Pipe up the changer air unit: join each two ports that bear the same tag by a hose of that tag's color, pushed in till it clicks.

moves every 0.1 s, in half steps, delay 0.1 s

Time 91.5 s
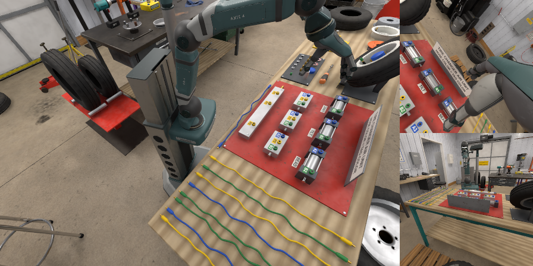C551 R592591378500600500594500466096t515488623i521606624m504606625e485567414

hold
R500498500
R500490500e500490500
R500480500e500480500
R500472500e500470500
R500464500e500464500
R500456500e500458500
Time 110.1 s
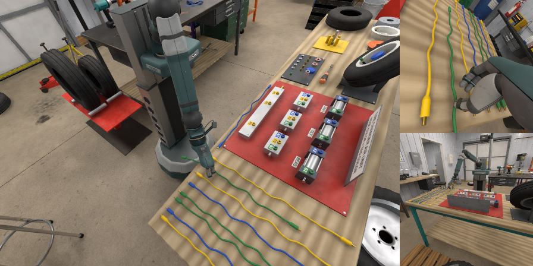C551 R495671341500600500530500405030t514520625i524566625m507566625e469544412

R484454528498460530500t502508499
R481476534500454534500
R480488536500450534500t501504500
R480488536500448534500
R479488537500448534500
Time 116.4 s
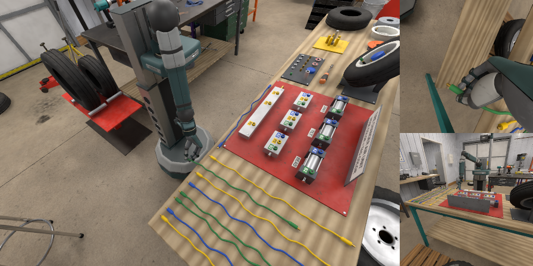C551 R471690366455567441579561510005t515535624i524558625m506552626e468550409

Rt501502499i500502500m500503499
Rt500494499i500508500m500512499
Rt500490500i500509501m501515500
Rt500490500i500508500m499513500
Ri500504500m499506500
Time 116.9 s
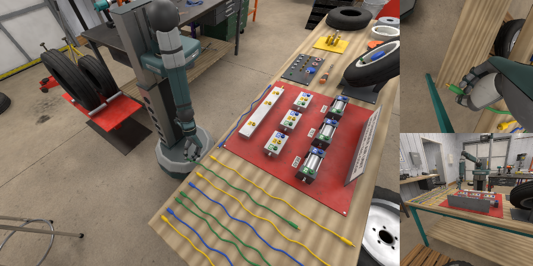C551 R471690366455567441579561510017t515531624i524564625m507562625e468550409

Rt500498500i500501500
hold
hold
hold
R500496503
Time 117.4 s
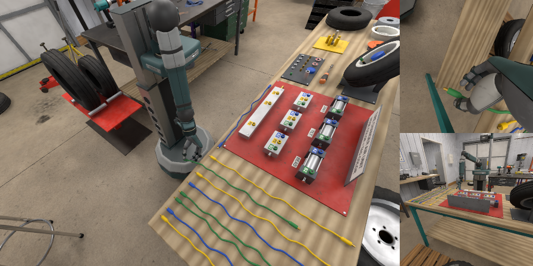C551 R471690366455567441579561510027t515525624i524568625m506568625e468550409

R503490508
R507482514500498500500
R507474519500496500500
R507472522500496500500
R509472521500496500500
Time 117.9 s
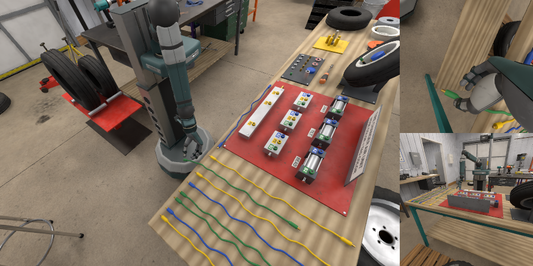C551 R472687368456567440579561511027t515525624i524568625m506568625e469546411

R507478516
R504484511500498500500
R503490505
hold
hold
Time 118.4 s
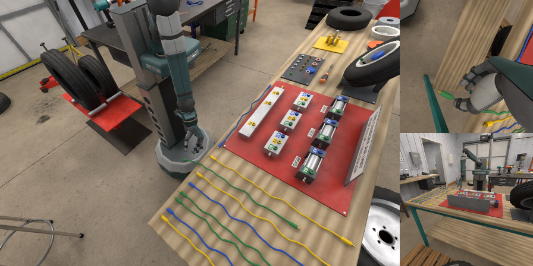C551 R474682372458567439578561512027t515525624i524568625m506568625e469541414

hold
R493512496
R487526491502502501500
R482536484502502501500
R481536476500502503500
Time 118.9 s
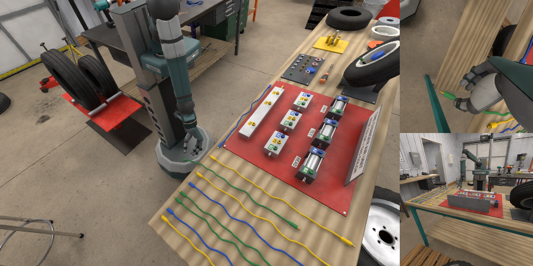C551 R472685371457567440578561512027t515525624i524568625m506568625e469543412

R485528474500502500500
R491518474500504500500
R494510479
R496504486
R498502493
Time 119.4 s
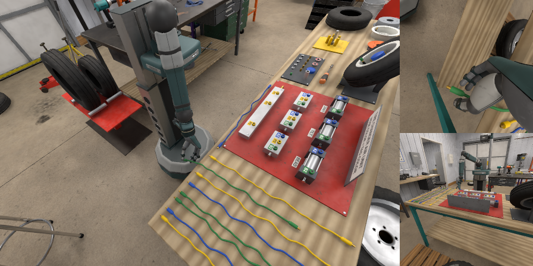C551 R469691365455567441578562510027t515525624i524568625m506568625e467550408

hold
hold
Rt500505500i500495500m500495500
hold
Ri500495500
Rt500504500i500494500m500495500
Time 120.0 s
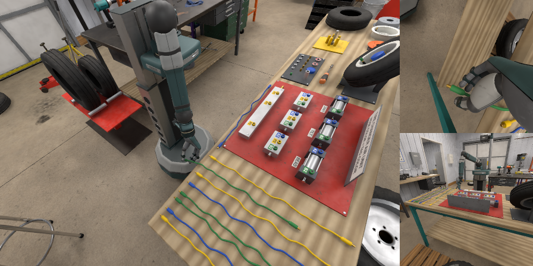C551 R469691364455567441578562510019t515529624i524564626m506564625e467550408

Ri500495500m500495500
Rt500503500i500494500m500495500
Rt500504500i500494500m500495500
Ri500494500m500495500
Rt500499500i500499499m500495500
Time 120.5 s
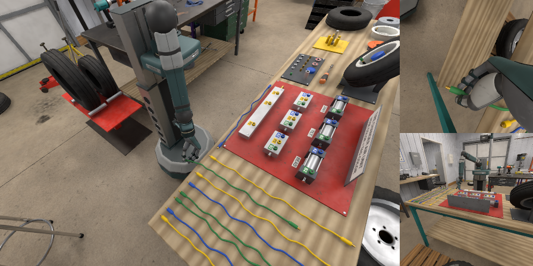C551 R469691364455567441578562510009t515533625i524557626m506557625e467550408

Rm500495500
Rm500495500
Rm500495500
Rm500494500
Rt500507499i500498500m500498499
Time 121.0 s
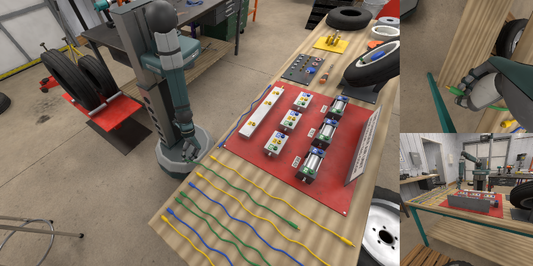C551 R469691364455567441578562510008t515530625i524557625m507551626e467550408

Rt500511497i499496499m499497497
hold
Rt501511497i499495498m499496497
Rt502511497i499494498m500495498
Rt502512497
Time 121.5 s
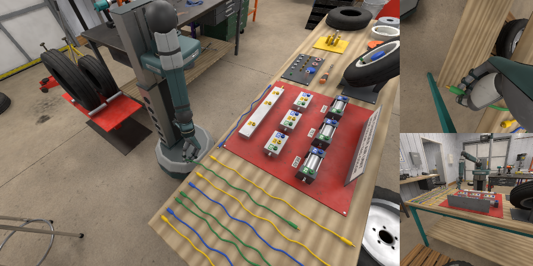C551 R469691364455567441578562510004t514534624i524556625m506550625e467550408

Rm500495498
hold
hold
R499476502t502517495i498491497m499492496
R499446502t502519494i498490497
